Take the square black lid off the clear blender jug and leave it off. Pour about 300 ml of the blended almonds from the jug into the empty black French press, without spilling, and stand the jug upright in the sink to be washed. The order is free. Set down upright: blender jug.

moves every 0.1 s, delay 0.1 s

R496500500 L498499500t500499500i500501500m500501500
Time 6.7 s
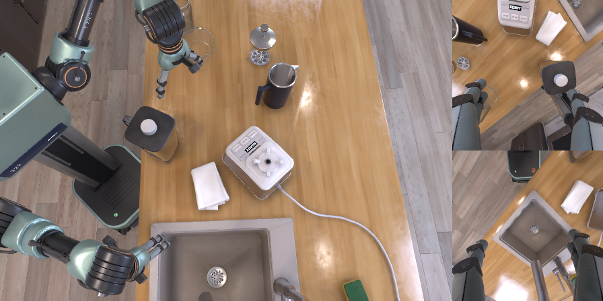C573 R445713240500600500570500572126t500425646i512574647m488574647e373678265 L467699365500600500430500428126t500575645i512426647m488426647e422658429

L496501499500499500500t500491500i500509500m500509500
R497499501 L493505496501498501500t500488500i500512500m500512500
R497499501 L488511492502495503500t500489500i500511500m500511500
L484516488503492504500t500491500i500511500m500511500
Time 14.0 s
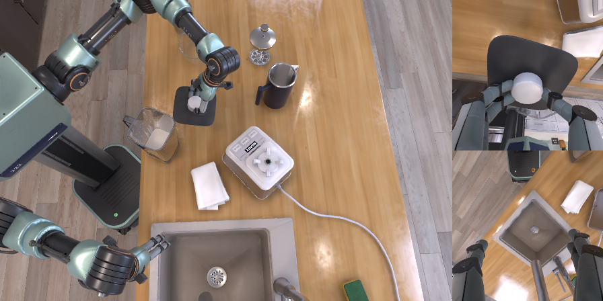C573 R445712240500600500570500572126t500425646i512574647m488574647e373678265 L477741366459591494514500401039t500529645i512471646m488473646e443682425

L526539520499489500500
L523542518500488499500
L519544515501488497500
L517545512502489496500
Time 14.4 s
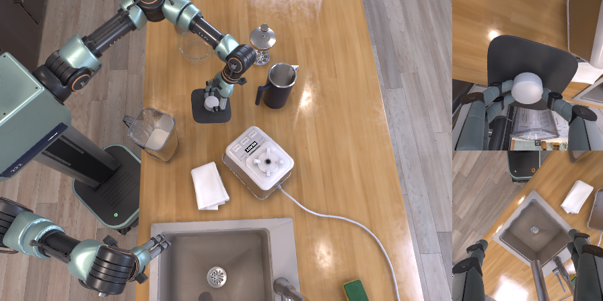C573 R445713240500600500570500572126t500425646i512574647m488574647e373678265 L489759374460591485532499405039t500529645i512471646m488473646e446691425

L515548510503489495500
L513546507504490494500
L511546504504491493500
L508543502504493494500
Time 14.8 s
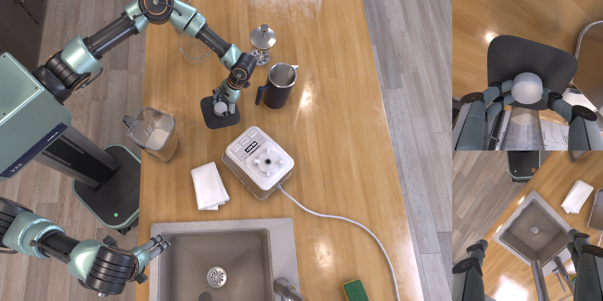C573 R445712240500600500570500572126t500425646i512574647m488574647e373678265 L497780377469594484546500411039t500529645i512471646m488473646e449690420

L504537501502495496500
L501532500501497497500
L499522500501499498500
L498514500
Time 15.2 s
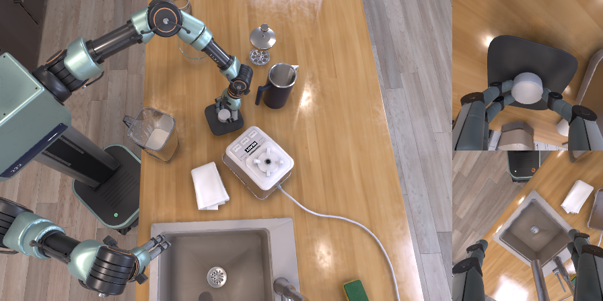C573 R445713240500600500570500572126t500425646i512574647m488574647e373678265 L499797378474595485552500414039t500529645i512471646m488473646e455690409

L498507500
L498503500
hold
hold
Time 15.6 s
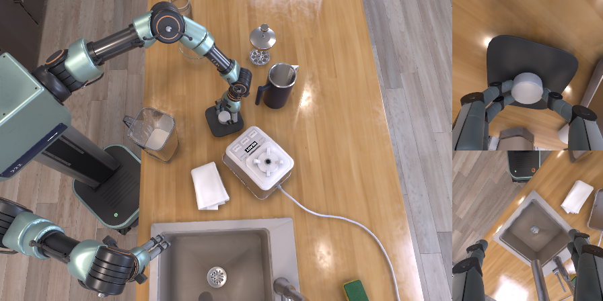C573 R445712240500600500570500572126t500425646i512574647m488574647e373678265 L499800377475596485551500414039t500529645i512471646m488473646e457691405

hold
Lt500473490i500522494m500520494
Lt500482496i500512498m500511498
Lt500512504i500480504m500478504
Lt500551496i500452498m500445496
Lt500570482i500432484m500431484
Li500448485m500446480
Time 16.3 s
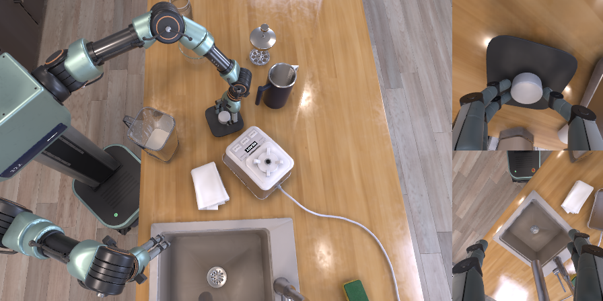C573 R445713240500600500570500572126t500425646i512574647m488574647e373678265 L499800377475596485551500414068t500541648i512458650m488455651e457690405

Lt500532482i500473487m500471484
Lt500512491i500485489m500486490
hold
Lt500506494
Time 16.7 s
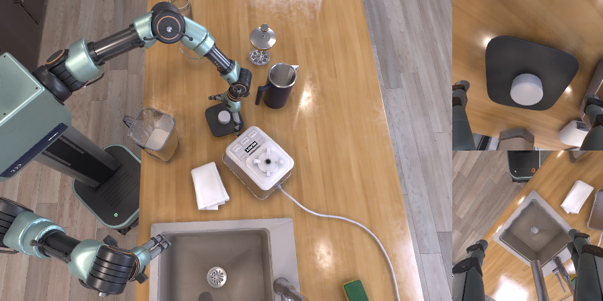C573 R445712240500600500569500572126t500425646i512574647m488574647e373678265 L499801378475596485551500414126t500596631i512405634m488401631e457691405

Lm500499499
hold
R496496501e500495500 L498495501e501497497
R496490501e500489500 L498489500e501491497
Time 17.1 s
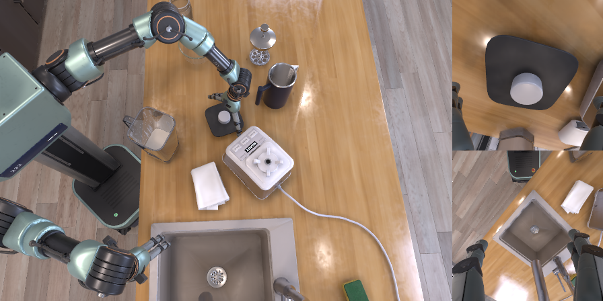C573 R445712240500600500570500572126t500425646i512574647m488574647e373678265 L499801377475596485551500414126t500602626i512398629m488398629e457691405

R496483501e500484500 L498482500e502484496
R495478501e501482499 L497476500e501479498
R495473500e501480499 L497471500e499476501
R496473500e500480499 L497471501e499477501
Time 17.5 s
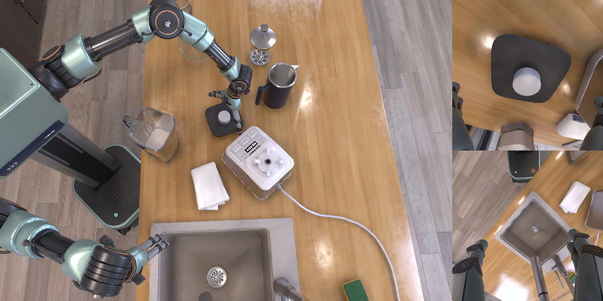C573 R445706240500600500570500572126t500425646i512574647m488574647e373671265 L499794377475596485551500414126t500602626i512398629m488398629e457684405

R496475501e500478500 L498472501e500477499
R497477501e500478500 L498475500e502477496
R497477501e500478500 L498476500e502478496
R497476500e500478500 L498475500e501478497
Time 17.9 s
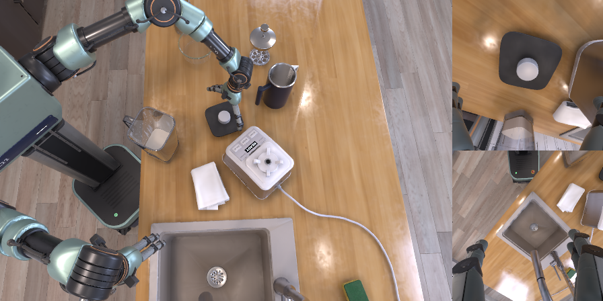C573 R445695240500600500570500572126t500425646i512574647m488574647e373662265 L499783377475596485551500414126t500602626i512398629m488398629e457674406

R496477500e500478500 L498475500e501478497
R496477500e500478500 L497476500e502478496
R496478501e500479500 L497476500e502478496
R496477501e500479500 L497476500e501478497
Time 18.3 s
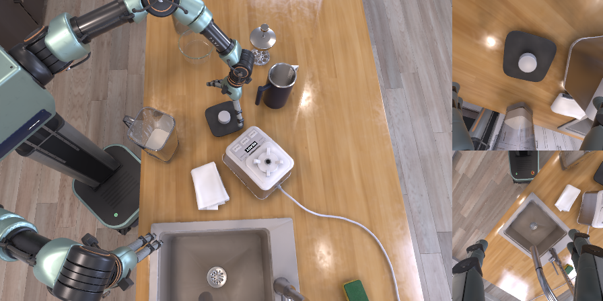C573 R445685240500600500570500572126t500425646i512574647m488574647e373652265 L499773377475596485551500414126t500602626i512398629m488398629e457664406

R496480501e500479500 L498478500e502479495
R496485500e500479500 L498483501e504481491
R496491500e500487500 L498489501e503488493
hold
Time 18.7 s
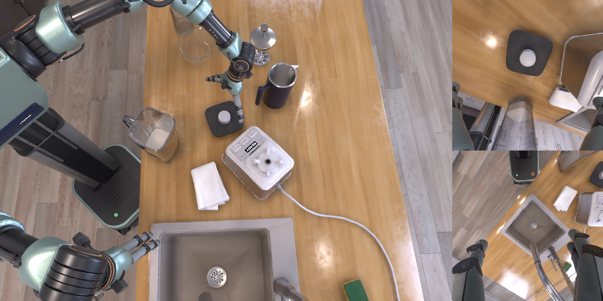C573 R445676240500600500570500572126t500425646i512574647m488574647e373642265 L499764377475596485551500414126t500602626i512398629m488398629e457655405

hold
hold
hold
hold
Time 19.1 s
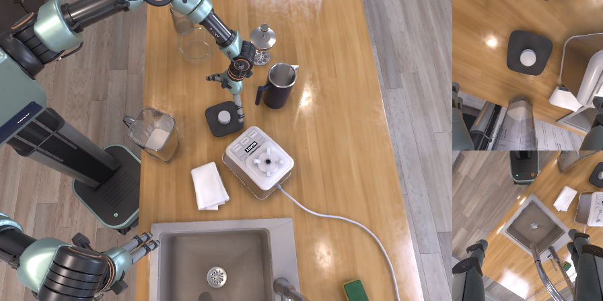C573 R445676240500600500570500572126t500425646i512574647m488574647e373641265 L499764378475596485551500414126t500602626i512398629m488398629e457654405

L493500500499499501500t500492507i500508505m500509505
L488503500497497502500t500488510i500513508m500513508
L481506502495495504500t500488510i500513508m500513508
L475509503493493505500t500489509i500512508m500511508
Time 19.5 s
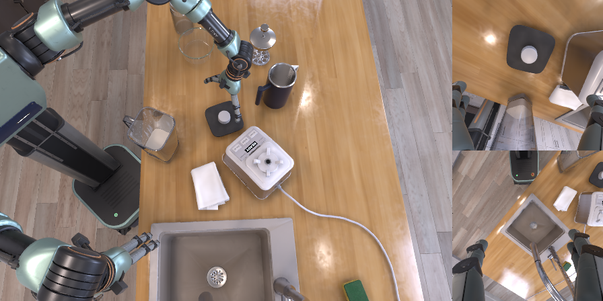C573 R445676240500600500570500572126t500425646i512574647m488574647e373641265 L496765377473595482554499416126t500594632i512407634m488407634e457655407

L469512503492492507500t500493504i500505502m500506503
L466513502491491508500t500498502i500503502m500503502
L463513500490490509500t500493504i500505503m500506503
L464512499490489509500t500484507i500513506m500513506
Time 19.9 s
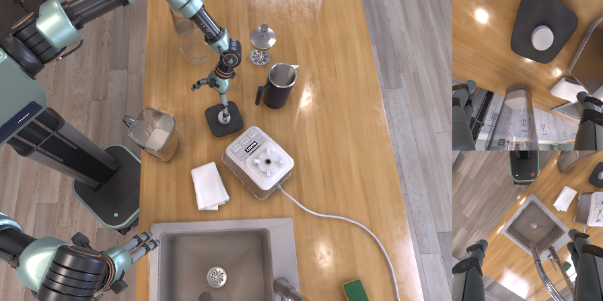C573 R445675240500600500570500572126t500425646i512574647m488574647e373641265 L484771378466588466565496424126t500587638i512414639m488415639e452661417

L465512498490489509500t500499501i500499500m500500501e479526527
L466511498490490509500t500493503i500505502m500505502e476530527
R496500501 L466512498490490509500t500508496i500495498m500494497e476529523
Re500498501 L465513498490490509500e475530520
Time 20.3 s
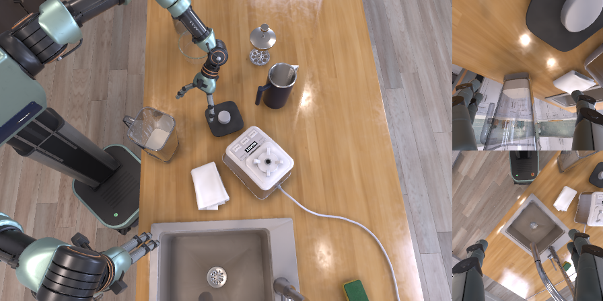C573 R445675240500600500570500572126t500425646i512574647m488574647e373641265 L470777377461576448577495436126t500579643i512419642m488421643e443673429

Re500497501 L466513497490490508500m500495498e472532518
L466514496490490508500e469534517
L469512497491491508500
L473510497492492507500t500501500i500499500
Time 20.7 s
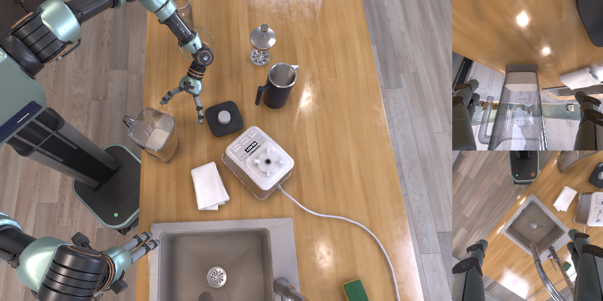C573 R445676240500600500569500572126t500425646i512574647m488574647e373641265 L456784375461562432586497449126t500584639i512417641m488416640e432686437

L481507498495494505500
L488505499497496503500
L493502499
hold
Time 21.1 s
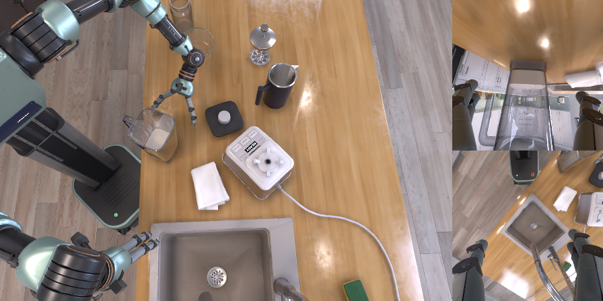C573 R445676240500600500570500572126t500425646i512574647m488574647e373641265 L449787375463555425590500456126t500585639i512416641m488416641e423694440

hold
hold
L497497498t500497502i500503502m500503502
L495496494t500495502i500505502m500504502
L493495489t500497502i500503502m500503502
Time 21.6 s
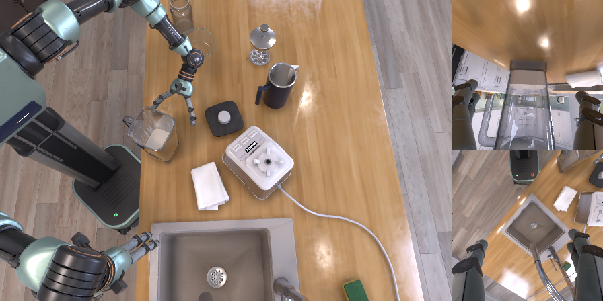C573 R445676240500600500570500572126t500425646i512574647m488574647e373641265 L449787374463555425590500456126t500585640i512416641m488416641e423694440

L491493484t500495502i500505502m500504502
L489492481t500501500i500499500m500501500
L488491478t500501500i500499500
L488491479
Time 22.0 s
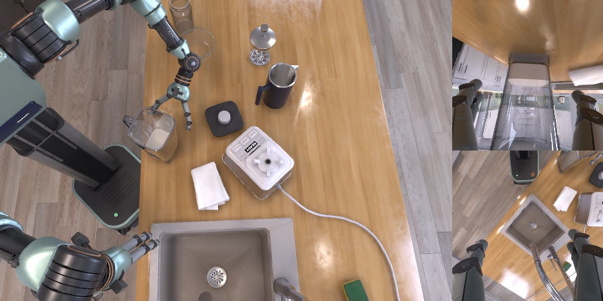C573 R445676240500600500570500572126t500425646i512574647m488574647e373641265 L445785368463555425590500456126t500580642i512421643m488420643e425691440

L489492481m500499500
L490493484
L491493485
L492494487
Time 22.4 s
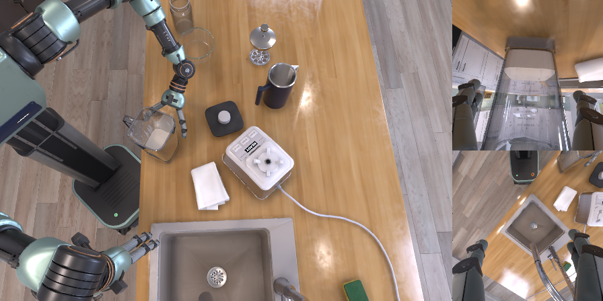C573 R445676240500600500570500572126t500425646i512574647m488574647e373641265 L441782359463555425590500456126t500582642i512419643m488419642e427689440

L494495489
L495496493
L496497496
hold
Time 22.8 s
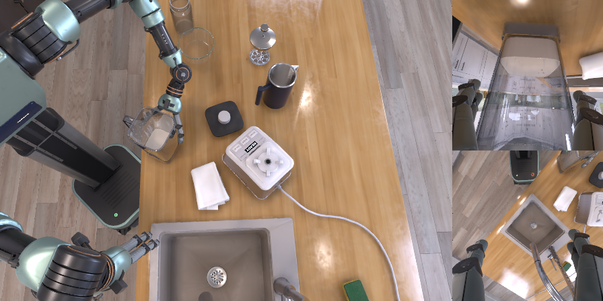C573 R445676240500600500570500572126t500425646i512574647m488574647e373641265 L439781355463555425590500456126t500582642i512419643m488419643e427689440

hold
Lt500494503i500507503m500504502
Li500507504m500505503
Lt500494503i500507503
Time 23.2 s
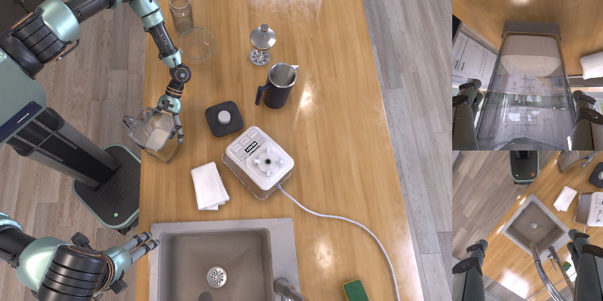C573 R445676240500600500570500572126t500425646i512574647m488574647e373641265 L439781354463555425590500456126t500580643i512421644m488421643e427689440

Lt500501499i500505502m500504503
Li500506501m500505502
Li500506500m500506501
Lm500501500
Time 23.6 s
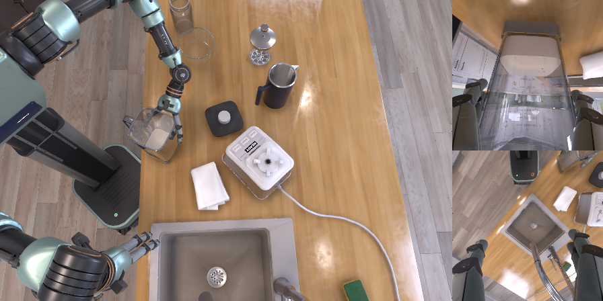C573 R445676240500600500570500572126t500425646i512574647m488574647e373641265 L439781354463555425590500456126t500579643i512430647m488427647e427689440

Lt500501500i500504500
Li500505500
Li500505500
Li500505500
Li500504500
Lt500488505i500504501m500506502
